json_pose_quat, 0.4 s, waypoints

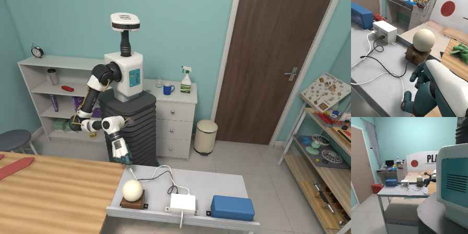R 399 -306 90, 23 30 -92, 80 -60 1, 12, tips 17 28 106, 17 67 108, 6 43 74, -10 40 66, -22 39 59. Base. Camera 1013 -719 842, -53 65 -54, 75 66 6
{"arm": {"position": [0.399, -0.306, 0.090], "rotation": [0.084, -0.876, -0.442, -0.176], "gripper": 0.012, "thumb": [0.017, 0.028, 0.106], "index": [0.017, 0.067, 0.108], "middle": [0.006, 0.043, 0.074], "ring": [-0.010, 0.040, 0.066], "little": [-0.022, 0.039, 0.059]}, "base": [0.000, 0.000, 0.000]}

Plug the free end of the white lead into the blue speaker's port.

{"arm": {"position": [0.412, -0.313, 0.072], "rotation": [0.106, -0.779, -0.598, -0.156], "index": [0.017, 0.066, 0.108], "middle": [0.006, 0.044, 0.074], "ring": [-0.010, 0.041, 0.065], "little": [-0.022, 0.040, 0.059]}}
